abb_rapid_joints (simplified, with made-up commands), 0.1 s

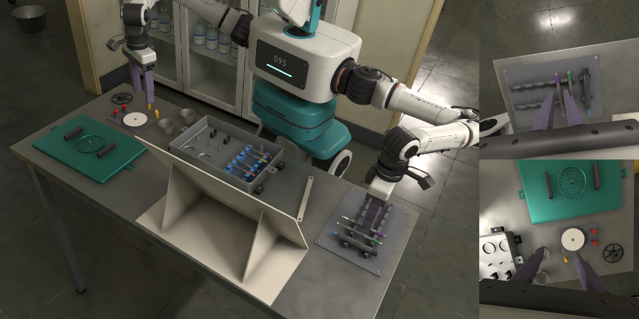R joints 131 51 -120 97 -65 91 -134, 456 -294 986, 0 0 -100, -12 -99 0, 70. L joints 89 99 -77 118 -84 101 -60, 306 471 904, 0 0 -100, 98 19 0, 20. Torso joints 276. Base. Camera 1078 686 1714, -56 -50 -66, -70 72 5
T_ROB_R: MoveAbsJ [131.3,50.9,-119.9,97.2,-65.2,91.0,-133.6], v10, fine, tool0;
T_ROB_R: g_MoveTo 69.7;
T_ROB_L: MoveAbsJ [89.5,98.8,-77.4,117.8,-84.3,100.7,-59.5], v10, fine, tool0;
T_ROB_L: g_MoveTo 20.4;
Set_torso [275.9];
Set_base [0.0,0.0,0.0];

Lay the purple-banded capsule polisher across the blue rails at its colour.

T_ROB_L: MoveAbsJ [88.8,99.0,-78.0,118.1,-84.8,99.6,-59.5], v30, fine, tool0;
